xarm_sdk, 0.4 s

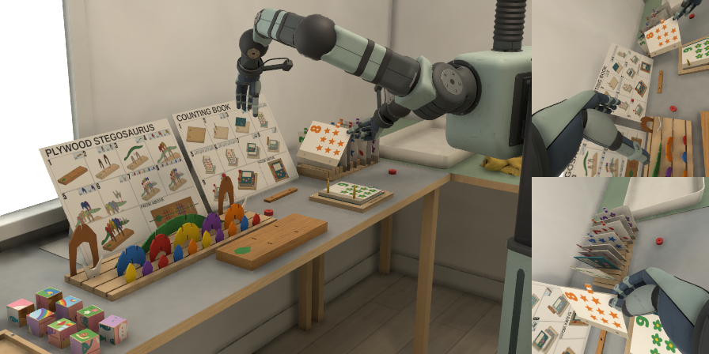R 629 -74 181, 75 58 -31, 29 -72 -63, 0, tips 12 35 104, 20 45 105, 6 45 105, -8 36 47. L 530 372 325, 0 0 -100, -91 41 1, 81, tips 13 10 103, 18 -89 104, 3 -89 105, -11 -90 102. Base. Camera -914 1408 694, 76 -57 -30, -60 -80 0
right.set_servo_cartesian([629.4, -74.2, 181.3, -116.1, -45.2, -33.0])
right.set_gripper_position(0)
right.move_thumb(12.3, 35.2, 103.9)
right.move_index(19.7, 45.4, 104.7)
right.move_middle(5.6, 45.1, 105.5)
right.move_ring(-8.4, 35.7, 47.3)
left.set_servo_cartesian([530.2, 372.2, 325.1, 179.7, 0.1, -114.1])
left.set_gripper_position(850)
left.move_thumb(12.6, 10.3, 103.3)
left.move_index(17.8, -89.0, 104.3)
left.move_middle(3.4, -89.5, 105.3)
left.move_ring(-10.6, -90.1, 102.1)
base.move(0.0, 0.0, 0.0)

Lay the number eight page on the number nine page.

right.set_servo_cartesian([575.7, -73.1, 157.4, -102.6, -32.5, -40.4])
right.move_thumb(12.7, 50.0, 97.9)
right.move_index(18.2, 38.3, 101.7)
right.move_middle(4.8, 37.7, 102.0)
right.move_ring(-8.4, 35.8, 47.2)
left.set_servo_cartesian([530.3, 372.3, 324.9, 179.6, 0.2, -114.1])
base.move(0.1, -0.1, 0.0)
